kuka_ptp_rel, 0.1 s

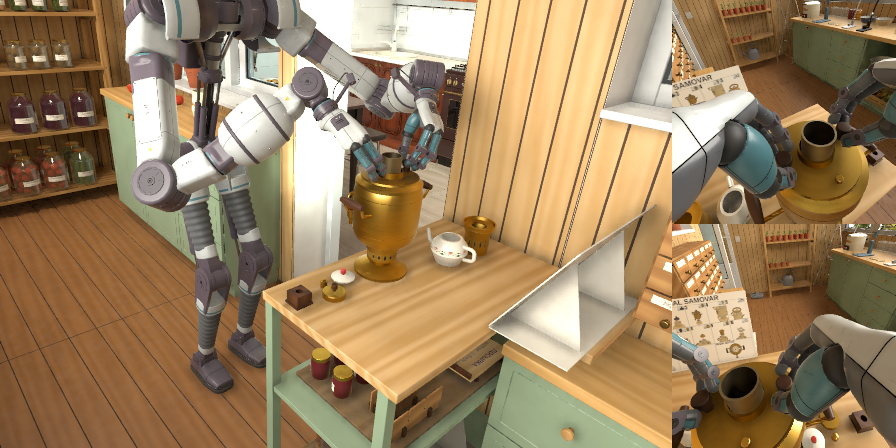R joints 43 22 -38 123 6 -94 89, 663 -17 305, 30 46 -83, 84 -55 0, 24, tips 21 36 153, 33 80 154, 8 80 154. L joints 54 42 -37 108 65 -69 32, 681 106 308, -15 -41 -90, -94 34 0, 23, tips 22 -37 152, 34 -80 154, 9 -82 155. Torso joints 539. Base. Camera 1365 -956 708, -59 68 -43, 74 67 5

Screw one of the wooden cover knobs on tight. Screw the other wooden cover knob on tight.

R: PTP_REL {A1 0.79, A2 2.60, A3 0.57, A4 -1.35, A5 7.70, A6 5.15, A7 -6.07}
R: GRIP(25.6)
R: SET_index({index_x 0.0, index_y -1.2, index_z 0.0})
L: PTP_REL {A1 -1.17, A2 -0.53, A3 0.03, A4 2.59, A5 -7.10, A6 -2.20, A7 9.22}
L: GRIP(25.3)
